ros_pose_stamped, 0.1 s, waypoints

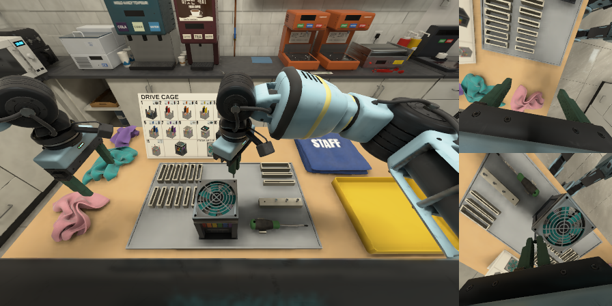R 395 -11 240, 0 0 -100, -83 55 0, 8. L 366 348 244, 0 1 -100, -100 1 0, 93. Base. Head 0 46. Camera 116 1 587, 69 0 -72, 0 -100 0
right_pose: {position: {x: 0.3953, y: -0.0114, z: 0.2397}, orientation: {x: -0.472, y: 0.882, z: -0.001, w: 0.002}}
right_gripper: {position: 0.0078}
left_pose: {position: {x: 0.3662, y: 0.3475, z: 0.2442}, orientation: {x: -0.704, y: 0.710, z: 0.005, w: 0.002}}
left_gripper: {position: 0.0931}
base: {forward: 0.0000, left: 0.0000, turn_left: 0.000}
head: {pan: 0.002, tilt: 0.803}

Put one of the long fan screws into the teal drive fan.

right_pose: {position: {x: 0.3954, y: -0.0111, z: 0.2362}, orientation: {x: -0.493, y: 0.870, z: 0.003, w: 0.003}}
right_gripper: {position: 0.0002}
left_pose: {position: {x: 0.3663, y: 0.3472, z: 0.2445}, orientation: {x: -0.704, y: 0.710, z: 0.004, w: 0.001}}
base: {forward: 0.0000, left: -0.0001, turn_left: 0.000}
head: {pan: 0.020, tilt: 0.799}
